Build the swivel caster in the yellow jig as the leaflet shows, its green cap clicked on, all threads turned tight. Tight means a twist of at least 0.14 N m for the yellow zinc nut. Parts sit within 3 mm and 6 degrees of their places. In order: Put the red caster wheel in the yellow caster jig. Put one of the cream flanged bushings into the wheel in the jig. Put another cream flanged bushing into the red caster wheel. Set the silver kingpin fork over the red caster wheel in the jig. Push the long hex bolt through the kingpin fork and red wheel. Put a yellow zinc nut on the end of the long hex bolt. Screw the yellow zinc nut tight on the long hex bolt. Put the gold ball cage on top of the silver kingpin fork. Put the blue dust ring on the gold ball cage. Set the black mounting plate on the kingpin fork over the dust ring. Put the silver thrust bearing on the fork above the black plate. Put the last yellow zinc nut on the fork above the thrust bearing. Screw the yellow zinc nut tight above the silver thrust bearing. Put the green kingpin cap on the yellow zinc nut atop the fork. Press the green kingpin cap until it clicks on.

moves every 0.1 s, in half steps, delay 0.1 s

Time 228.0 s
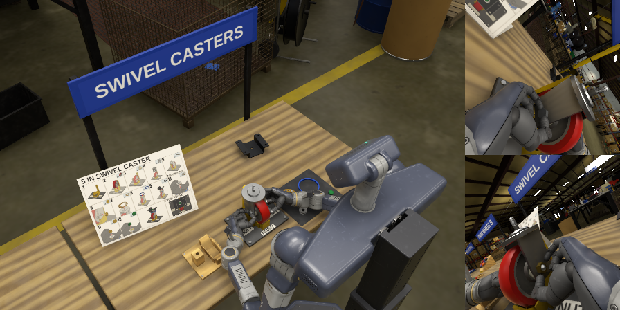C546 R525853516419521445441465573017t517525606i517571607m507544574r490540564l479538557e647842488 L515853507578500563560473425006t518469607i519439608m506455563r490457556l478458551e518842382

R508500506i499498501l500500501
R510500507i500497500l500500501e506494509
R509500504l500500501
Rm500500501l500501501
hold
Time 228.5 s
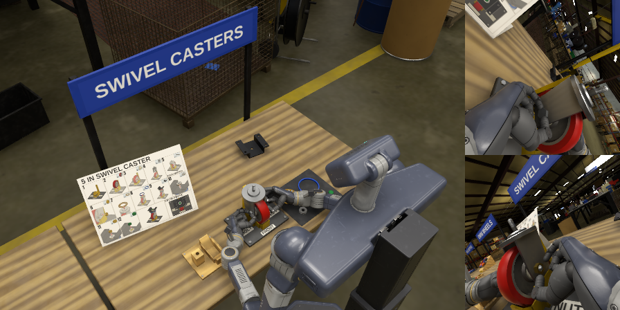C546 R527853517419521445441465573016t517525606i517569608m507544574r490540566l479538559e649841489 L515853507578500563560473425006t518469607i519439608m506455563r490457556l478458551e518842382

hold
R500498500512502504500
R500496500524506507500
R501496498530508509500
R498496496530506509500
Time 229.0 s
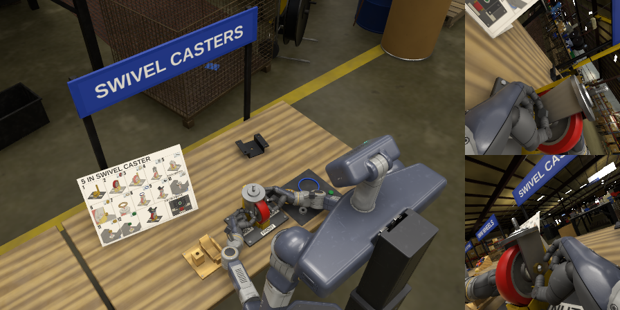C546 R526853518416525451446451568016t517525606i517569608m507544575r490540566l479539559e647843484 L515853507578500563560473425006t518469607i519439608m506455563r490457556l478458551e518842382

R493498493523504506500
R491500489510502503500t501504500i501496500e494504498
R493500493i501495500e501500506
hold
R498498496t500503500i500495500
